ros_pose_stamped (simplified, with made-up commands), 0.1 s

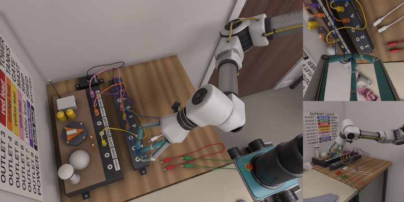R 689 -168 118, 59 -4 -81, -41 85 -34, 5, tips 0 -12 198, 3 2 198, -10 6 199. Base. Camera 756 39 802, -20 -47 -86, -95 32 5
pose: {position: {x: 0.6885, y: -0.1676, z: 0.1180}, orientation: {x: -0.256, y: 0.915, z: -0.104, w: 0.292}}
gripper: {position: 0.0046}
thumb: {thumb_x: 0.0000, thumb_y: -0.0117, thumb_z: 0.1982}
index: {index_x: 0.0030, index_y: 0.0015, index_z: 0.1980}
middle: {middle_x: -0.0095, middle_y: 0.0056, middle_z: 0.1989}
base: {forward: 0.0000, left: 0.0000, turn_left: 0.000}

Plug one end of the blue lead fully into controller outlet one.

pose: {position: {x: 0.6884, y: -0.1677, z: 0.0815}, orientation: {x: -0.258, y: 0.915, z: -0.104, w: 0.293}}
gripper: {position: 0.0000}
thumb: {thumb_x: -0.0010, thumb_y: -0.0017, thumb_z: 0.1952}
index: {index_x: 0.0024, index_y: 0.0014, index_z: 0.1985}
middle: {middle_x: 0.0015, middle_y: -0.0065, middle_z: 0.1929}
base: {forward: -0.0001, left: -0.0001, turn_left: 0.000}
